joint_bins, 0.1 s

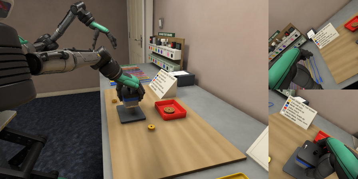R joints 115 31 -103 105 63 -58 83, 565 25 893, -1 23 -97, 99 10 2, 52, tips 15 13 124, 21 81 126, 4 80 125, -13 79 121, -28 78 109. L joints 97 78 -50 116 82 -91 35, 490 325 1067, 0 0 -100, -100 0 0, 96, tips 15 12 123, 21 -106 124, 4 -106 125, -12 -107 122, -28 -104 102. Torso joints 168. Camera 472 -537 1165, 19 90 -39, 98 -22 -3

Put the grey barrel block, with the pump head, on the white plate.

128 128 128 127 128 128 128 147 128 123 128 128 131 128 128 130 128 128 130 128 128 129 128 128 128 128 128 128 128 128 255 128 128 128 128 128 128 128 128 128 128 128 128 128 128 128 128
